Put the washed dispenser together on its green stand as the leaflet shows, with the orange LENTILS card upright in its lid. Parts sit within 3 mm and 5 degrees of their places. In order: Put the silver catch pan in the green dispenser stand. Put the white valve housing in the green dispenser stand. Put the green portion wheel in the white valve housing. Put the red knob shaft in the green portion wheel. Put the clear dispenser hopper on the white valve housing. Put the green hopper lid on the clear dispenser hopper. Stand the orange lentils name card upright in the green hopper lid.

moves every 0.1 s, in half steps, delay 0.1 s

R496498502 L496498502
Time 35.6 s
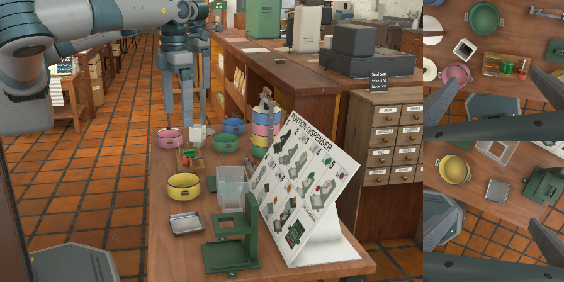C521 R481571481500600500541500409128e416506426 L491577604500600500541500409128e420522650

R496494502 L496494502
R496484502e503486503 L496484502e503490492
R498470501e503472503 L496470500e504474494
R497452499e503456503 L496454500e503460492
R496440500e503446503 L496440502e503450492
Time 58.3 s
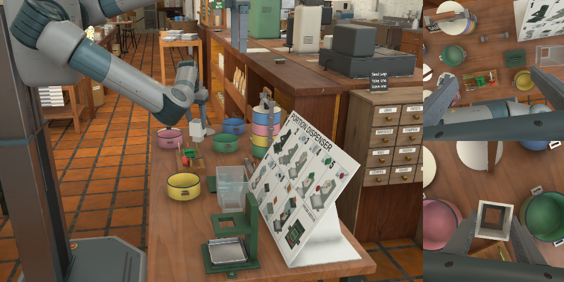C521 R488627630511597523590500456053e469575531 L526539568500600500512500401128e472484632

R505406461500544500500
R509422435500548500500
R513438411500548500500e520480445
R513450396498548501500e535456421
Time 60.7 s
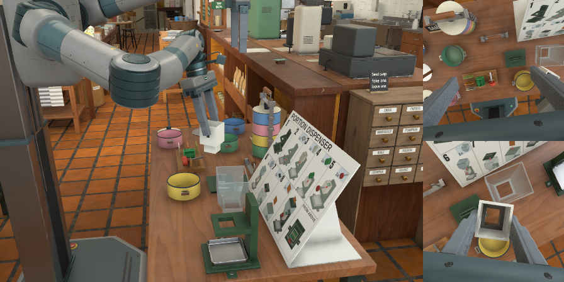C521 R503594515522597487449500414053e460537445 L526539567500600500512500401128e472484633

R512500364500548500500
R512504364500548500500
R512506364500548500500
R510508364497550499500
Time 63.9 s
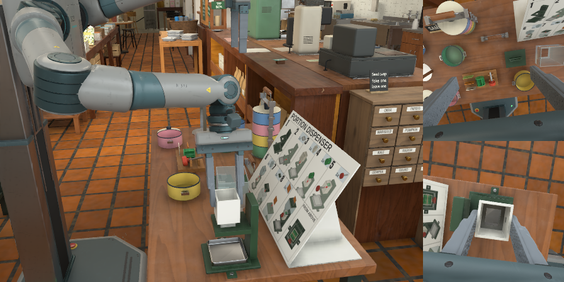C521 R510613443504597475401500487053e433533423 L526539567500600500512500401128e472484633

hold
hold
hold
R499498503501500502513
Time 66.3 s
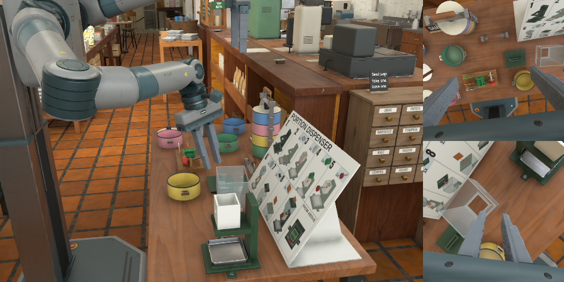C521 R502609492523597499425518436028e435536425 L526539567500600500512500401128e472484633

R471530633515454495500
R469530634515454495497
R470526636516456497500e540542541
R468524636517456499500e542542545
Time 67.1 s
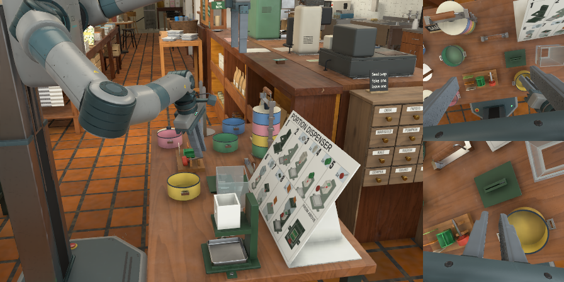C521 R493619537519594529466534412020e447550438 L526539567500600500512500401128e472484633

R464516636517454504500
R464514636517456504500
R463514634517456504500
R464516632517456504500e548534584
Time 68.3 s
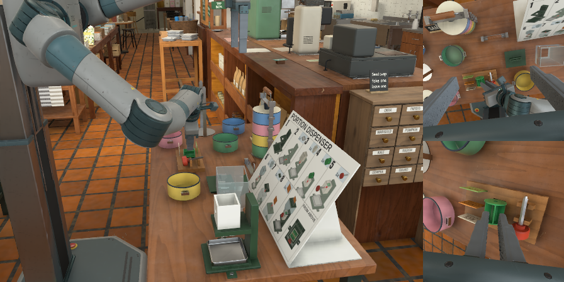C521 R481632581493586550511550414017e462567467 L526539567500600500512500401128e472484632

hold
R498498501
R496502502
R496508506
R496518511497498499500
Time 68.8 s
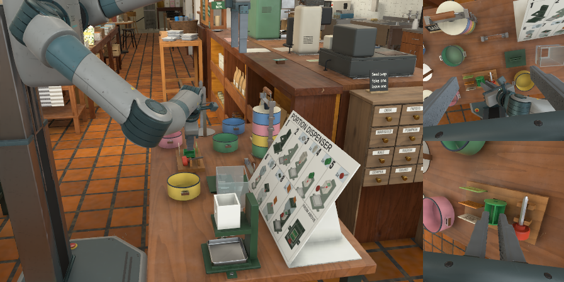C521 R481632582493586550511550414017e462567467 L526539567500600500512500401128e472484632

R495530518
R494534520
R494530520
R496520515
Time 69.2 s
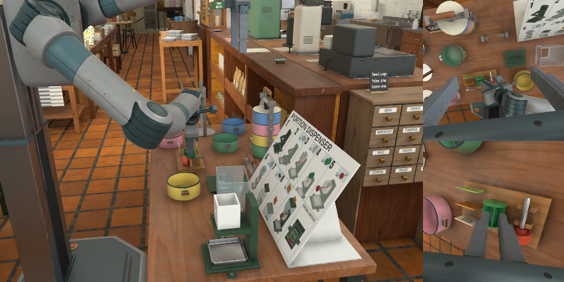C521 R481637584493587549512550414017e462570470 L526539567500600500512500401128e472484632

hold
hold
hold
R498498501500500500483
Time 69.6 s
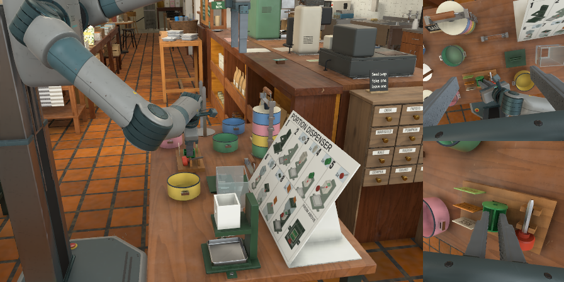C521 R480640585493587549512550414017e461572471 L526539567500600500512500401128e472484632

hold
hold
hold
hold
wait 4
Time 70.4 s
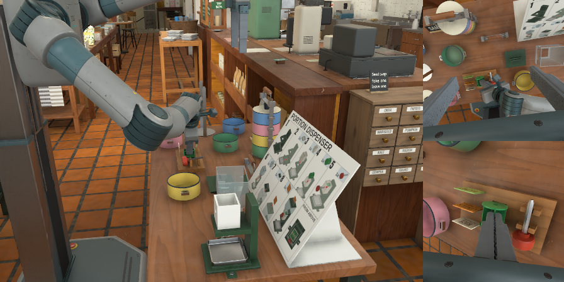C521 R480640585493587549512550414001e461572471 L526539567500600500512500401128e472484632

hold
R498500501
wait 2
R498486501
R498466501
R498436501497500499500
R498412501495500498500e530456500
R497390499493500499500e541442504
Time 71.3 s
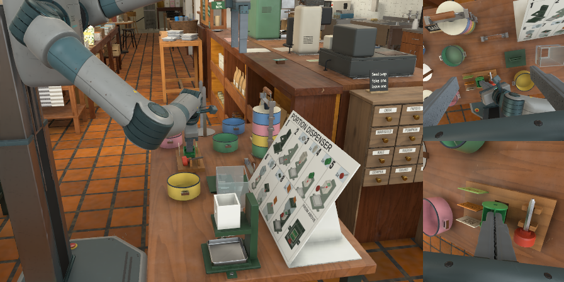C521 R480635585493587549512549414001e462570471 L526540567500600500512500401128e472484632

R498376490488500499500
R505378463487500499500
R512390429484500498500
R520414397484500498500
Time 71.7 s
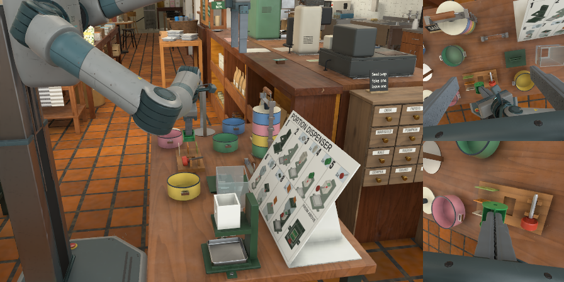C521 R481616583494590544512545411001e469559470 L526539567500600500512500401128e472484632

R524434376484500498500
R527452363485500500500
R527464357487500499500
R529472356487500499500e450444411
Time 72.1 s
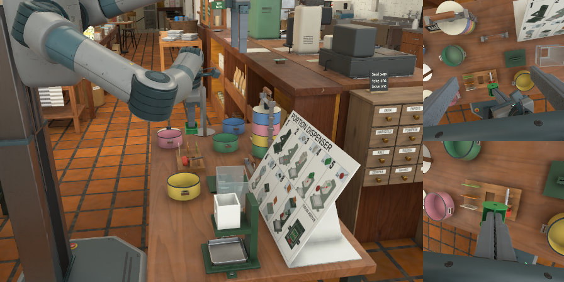C521 R485604564496593536512536408001e467548458 L526539567500600500512500401128e472484632

R528478355487500499500e445446415
R530480354486500498500
R530482354486500498500
R528482355486500498500
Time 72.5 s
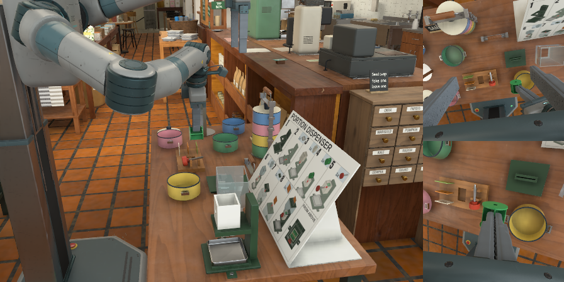C521 R490600540496595530513530405001e457539443 L526539567500600500512500401128e472484633

R528484355485500500500
R530484354487500499500
R530482354487500499500
R530482354486500498500
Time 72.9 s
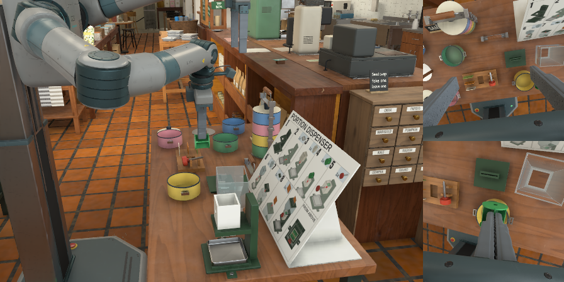C521 R495598515497597522513522403001e447533432 L526539567500600500512500401128e472484633

R530482354486500498500
R528484355486500498500e458468468
R528482355486500498500
R530482354486502498500
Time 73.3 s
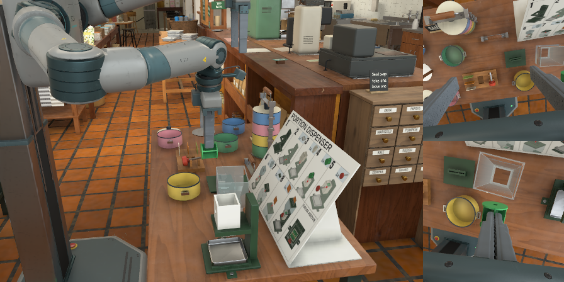C521 R501595491498599515513515402001e438527425 L526539567500600500512500401128e472484633

R530482354486502498500
R530482354484502498500
R529484356486500498500
R526494366486500498500
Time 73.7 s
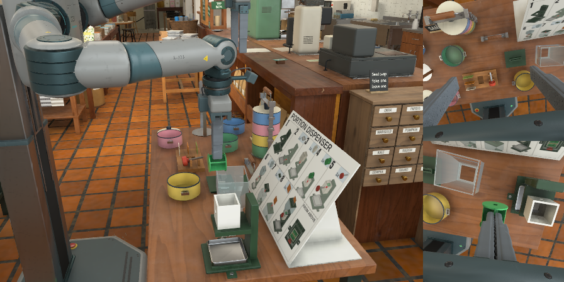C521 R506593466499600508513508401001e431524421 L526539567500600500512500401128e472484633

R523510383488500497500
R516524417490500498500
R508532453
R503526481
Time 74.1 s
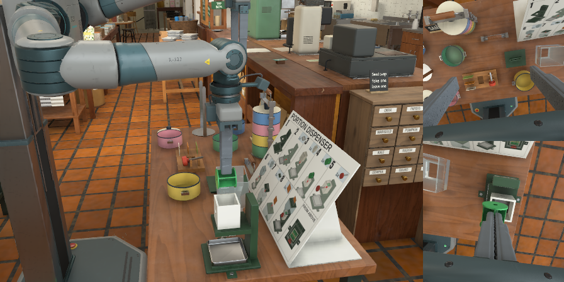C521 R510594446500600502513502401001e429523419 L526539567500600500512500401128e472484633

hold
hold
hold
hold
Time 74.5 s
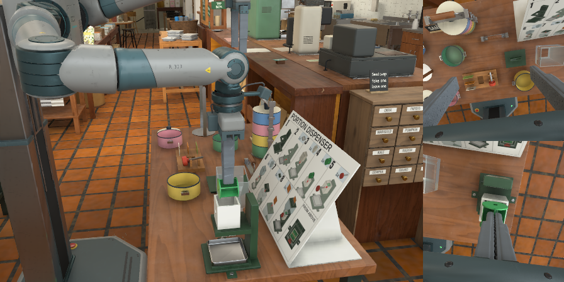C521 R511598443500600501513501401001e429524419 L526539567500600500512500401128e472484633

hold
R496504502
R494512501
R494518501
R494522501
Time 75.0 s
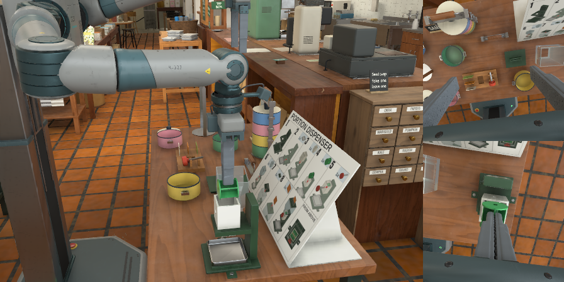C521 R511598443500600500513500401001e429524419 L526539567500600500512500401128e472484633

R496530502
R497540503
R497548503e512514508
R496550502e512514508
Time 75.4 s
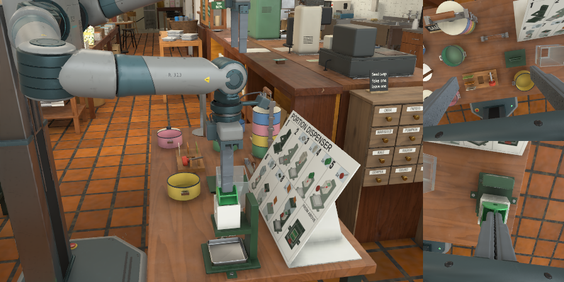C521 R511604443500600501513500401001e429526420 L526539567500600500512500401128e472484633

R498546501e512512508
R498538501
R496524502
hold
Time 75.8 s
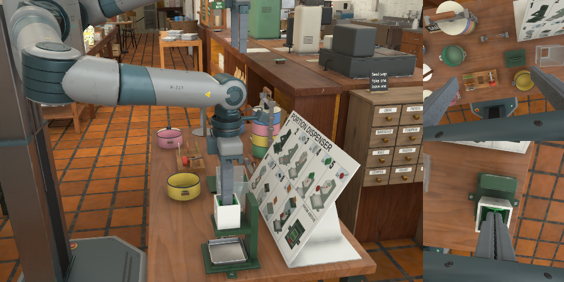C521 R511612443500600500513500401001e430527420 L526539567500600500512500401128e472484633

hold
hold
R499498503500500500513
hold
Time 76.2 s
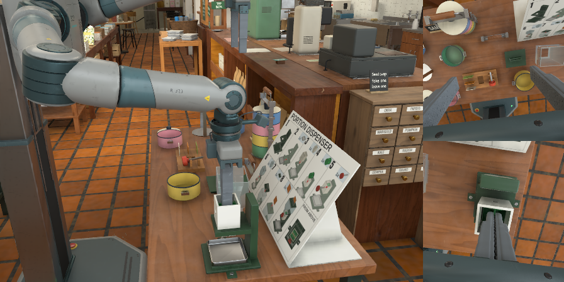C521 R510613443500600500513500401001e430528420 L526539567500600500512500401128e472484633

R499498503
hold
R496488502
R496474502
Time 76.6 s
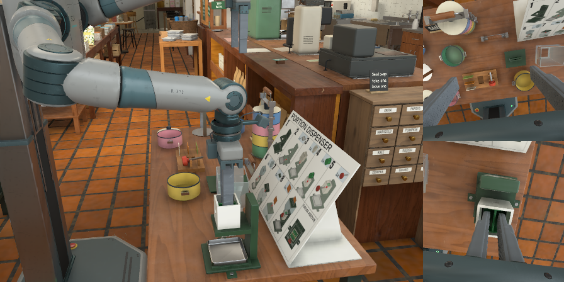C521 R511614443500600500513500401014e430528420 L526540567500600500512500401128e472484633

R496456506
R496442515
R489444540499500498508
R480460574500500496500
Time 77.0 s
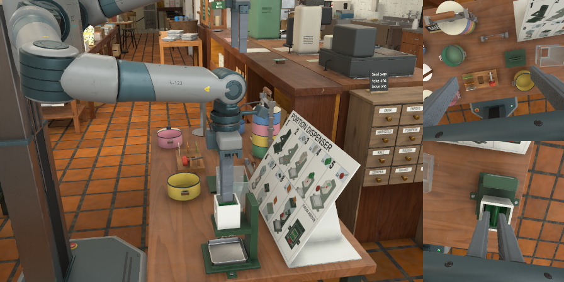C521 R510607444500600500513500401017e429526420 L526539567500600500512500401128e472484633

R470482607500500491505
R464498627502500490500
R460510638501500488505
R462516641502500490500e526518515
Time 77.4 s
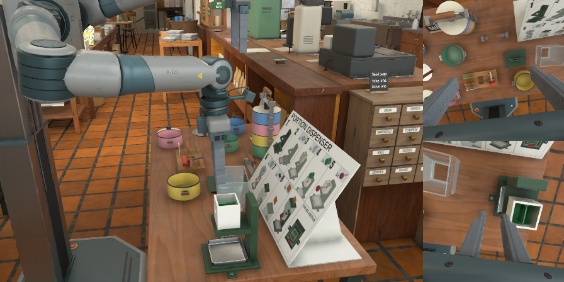C521 R506604461505600500513500401032e428526419 L526539567500600500512500401128e472484633

R461524644502500490507e538522523
R462528643504500489500
R462532641503500488507
R462534641503498488500
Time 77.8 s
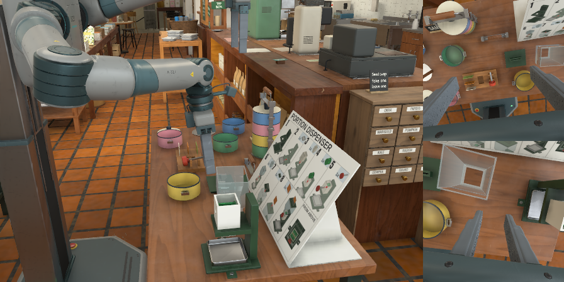C521 R500608485512599501513499401046e433529422 L526539567500600500512500401128e472484633

R460536642504498489500
R462532641502500490500
R460530642502500490503
R462528641501500488500e573560577
